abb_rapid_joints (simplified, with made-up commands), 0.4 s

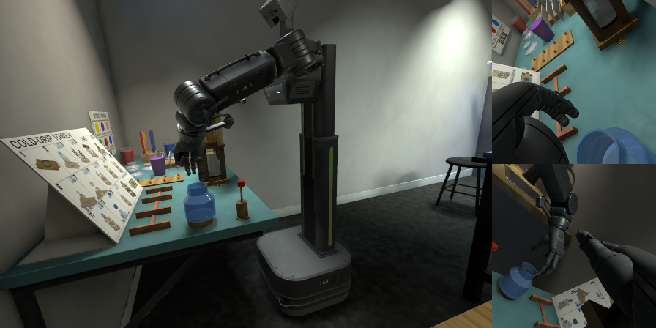R joints 79 22 -97 120 18 -44 67, 418 139 996, 25 38 -89, 45 77 46, 25, tips 47 87 62, 23 121 81, 4 129 86, -15 122 82, -33 103 71. L joints 80 55 -106 47 143 -69 -100, 542 419 878, 0 0 -100, -25 97 0, 68, tips 12 1 104, 20 -80 106, 5 -79 105, -8 -34 55, -18 -32 50. Torso joints 742. Base. Camera 569 1002 1032, -27 -93 -24, -95 29 -7
T_ROB_R: MoveAbsJ [78.6,22.5,-97.4,119.9,17.6,-43.6,67.1], v10, fine, tool0;
T_ROB_R: g_MoveTo 24.8;
T_ROB_R: Set_thumb [47.0,87.5,62.0];
T_ROB_R: Set_index [22.9,121.1,81.1];
T_ROB_R: Set_middle [4.0,128.8,85.6];
T_ROB_R: Set_ring [-14.5,121.9,81.7];
T_ROB_R: Set_little [-33.3,103.0,71.1];
T_ROB_L: MoveAbsJ [79.7,54.7,-106.3,47.4,142.7,-69.1,-99.7], v10, fine, tool0;
T_ROB_L: g_MoveTo 67.7;
T_ROB_L: Set_thumb [12.5,0.9,104.3];
T_ROB_L: Set_index [20.3,-79.5,105.6];
T_ROB_L: Set_middle [5.1,-79.4,105.1];
T_ROB_L: Set_ring [-8.5,-34.1,55.0];
T_ROB_L: Set_little [-17.6,-32.5,50.1];
Set_torso [742.5];
Set_base [0.0,0.0,0.0];

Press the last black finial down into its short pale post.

T_ROB_R: MoveAbsJ [78.9,22.4,-97.5,119.6,18.3,-43.4,66.6], v10, fine, tool0;
T_ROB_R: Set_thumb [47.0,87.4,62.7];
T_ROB_R: Set_index [23.1,122.2,80.1];
T_ROB_R: Set_middle [3.9,129.3,85.2];
T_ROB_R: Set_ring [-14.5,121.9,81.6];
T_ROB_L: MoveAbsJ [79.6,54.1,-106.3,46.4,142.9,-69.6,-99.8], v10, fine, tool0;
T_ROB_L: g_MoveTo 67.8;
T_ROB_L: Set_thumb [12.6,0.1,104.3];
T_ROB_L: Set_index [20.2,-79.7,105.6];
T_ROB_L: Set_middle [5.1,-80.0,105.1];
T_ROB_L: Set_ring [-8.5,-34.1,55.1];
T_ROB_L: Set_little [-17.3,-32.5,50.1];
Set_torso [741.0];
Set_base [0.0,0.2,0.0];
